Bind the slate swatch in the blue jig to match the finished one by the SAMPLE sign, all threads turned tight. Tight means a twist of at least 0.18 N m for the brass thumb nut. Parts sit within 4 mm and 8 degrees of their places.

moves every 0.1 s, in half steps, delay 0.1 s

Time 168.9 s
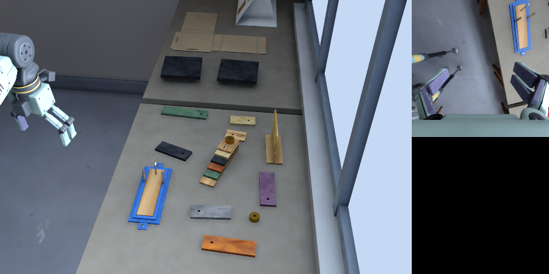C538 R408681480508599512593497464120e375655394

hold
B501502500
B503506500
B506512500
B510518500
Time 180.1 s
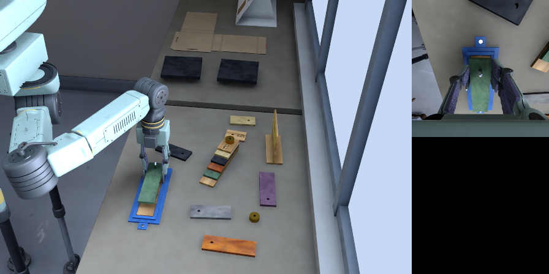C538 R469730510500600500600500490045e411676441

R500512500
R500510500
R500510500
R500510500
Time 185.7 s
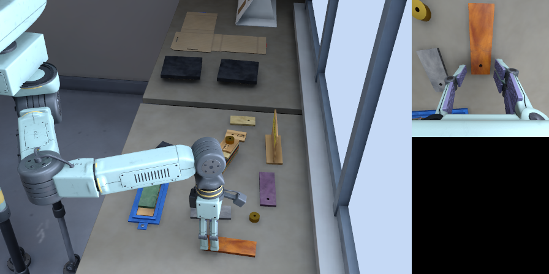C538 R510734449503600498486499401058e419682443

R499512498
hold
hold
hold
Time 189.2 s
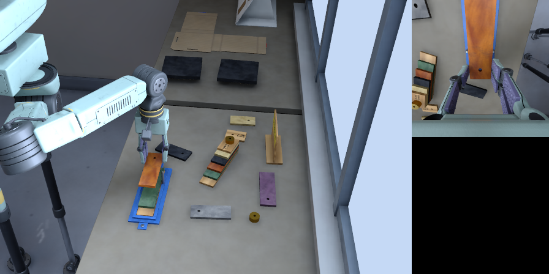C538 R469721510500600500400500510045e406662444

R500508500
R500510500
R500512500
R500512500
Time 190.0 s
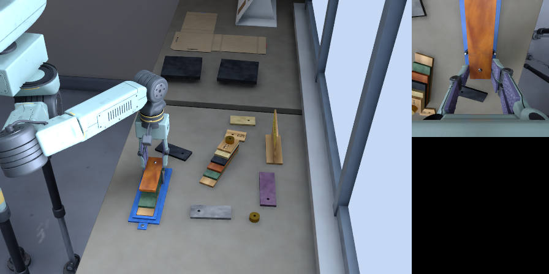C538 R469725510500600500400500510045e407663444

R500512500
R500512500
R500510500
R500512500
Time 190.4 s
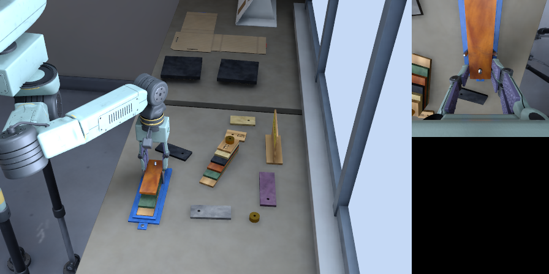C538 R469727510500600500400500510045e407664444

R500512500
R500512500
R500510500
R500510500
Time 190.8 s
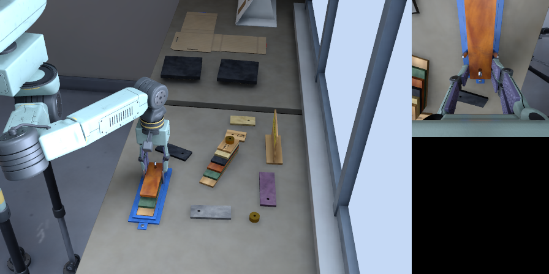C538 R469730510500600500400500510045e407665443

R500510500
R500512500
R500508500
hold
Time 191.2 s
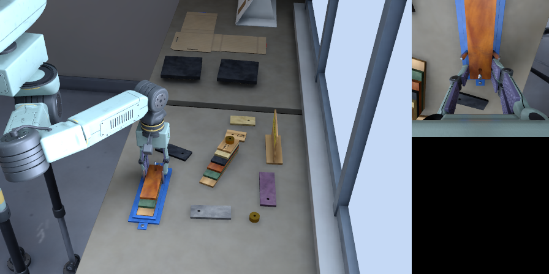C538 R469733510500600500400500510045e408666443

hold
R500502500500500500513
hold
hold
hold
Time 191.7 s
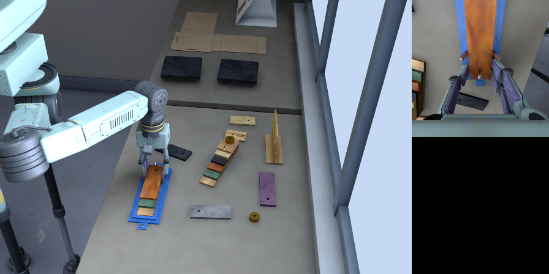C538 R469733510500600500400500510049e408666443

hold
hold
R500496500
R500488500
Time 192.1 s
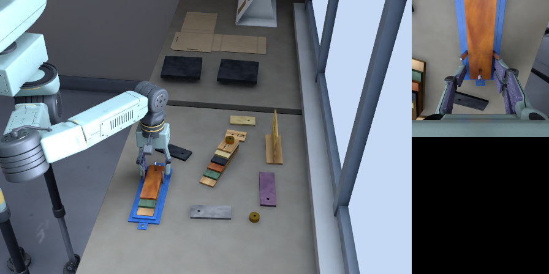C538 R469733510500600500400500510058e408666443

R501474504498496499500
R506454513494486493500
R510438528489470489500
R513436546479452485500e551470526
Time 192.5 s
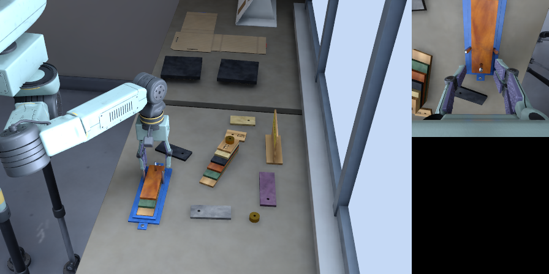C538 R470726511503600497400503503058e408663444

R517448562472438481500e579486532
R521468571463430479500e596480546
R524490574457428481500e607474564
R524508579450424485500e622480581
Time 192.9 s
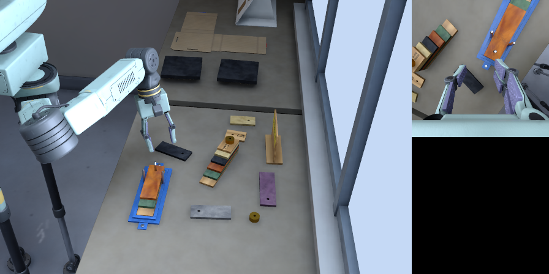C538 R473717524521596481410512458058e422658451

R523526577449428489500e618478596
R520540567452438490500e607484602
R518546557457450493500e599506595
R511538539470466498500e571520570
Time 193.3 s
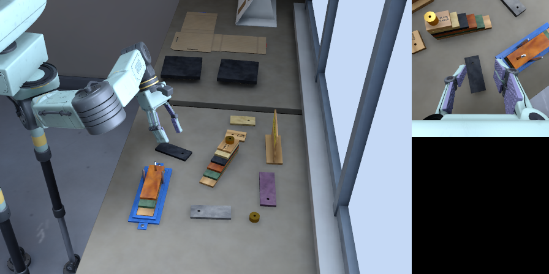C538 R478722538541584464440495420058e445654469

R507526525481480499500e543512542
R503510510
hold
R502500499500500500500
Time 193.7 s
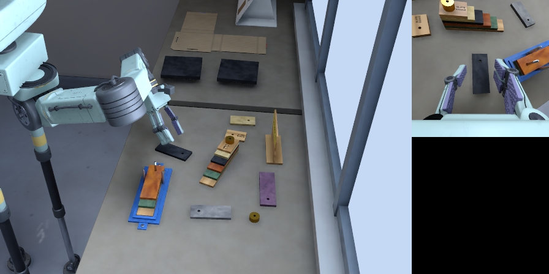C538 R479727543547578460450486414058e456656480

hold
hold
R503498497506500507500
R506498492512500515500
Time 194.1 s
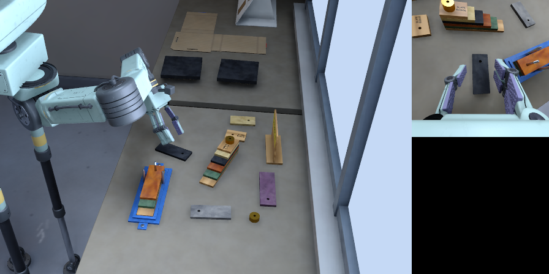C538 R480727543547579460450486414058e456656480

R515500486524500529500
R522504482534500541500
R527514478542500549500
R529528476545500552500
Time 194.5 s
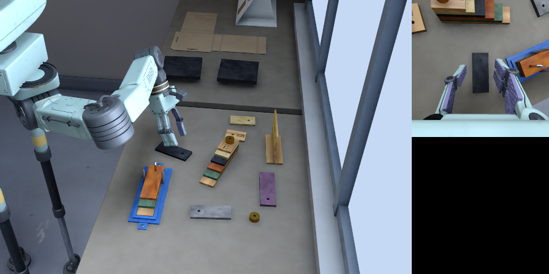C538 R483727540527593476453491412058e450663468

R521544480536500542500
R515550486524500529500
R507542494512500513500
R503526497505500505500
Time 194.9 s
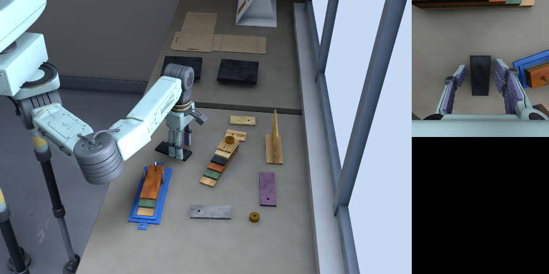C538 R487736536501600499454499411058e444680458

R502512499
hold
hold
hold
hold
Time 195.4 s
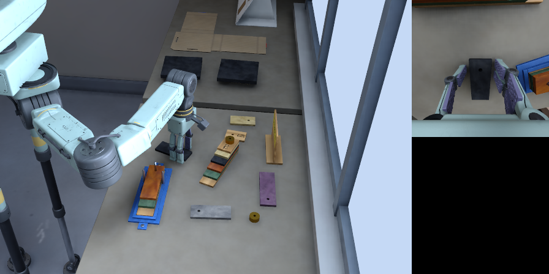C538 R487738536500600500454500411058e444683457

R500500500500500500460
R500500500500500500460
R500500500500500500460
R500500500500500500460
R500500500500500500460
